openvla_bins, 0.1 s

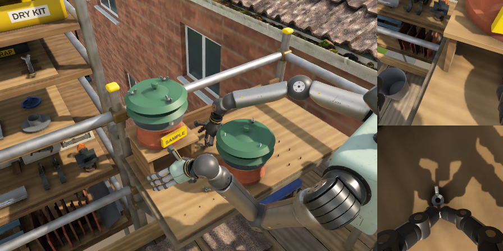R 91 90 1488, -23 76 61, -14 -65 75, 0, tips 0 -9 144, 23 89 140, 0 7 146, -23 92 138. L -75 166 1085, -55 18 82, 67 -49 56, 126, tips 0 76 145, 23 -74 146, 0 -74 147, -23 -74 146. Base. Camera 1052, -4 -77 -63

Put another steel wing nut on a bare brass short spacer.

127 125 125 128 128 128 0 128 128 128 128 128 128 128 128 128 128 128 128 128 128 128 128 128 128 255 128 128 128 128 128 128 128 128 128 128 128 128 128 128 128
